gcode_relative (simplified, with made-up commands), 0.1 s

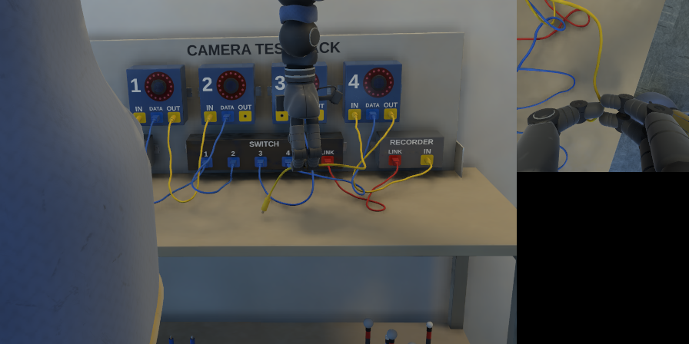R 673 -440 927, -1 -2 -100, -100 -6 1, 0, tips 0 -11 159, 15 5 160, -15 5 160. Camera -500 -284 1294, 95 -5 -30, -6 -100 -3

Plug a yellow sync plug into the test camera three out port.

G91 G1 X1.2 Y-4.2 Z-21.1
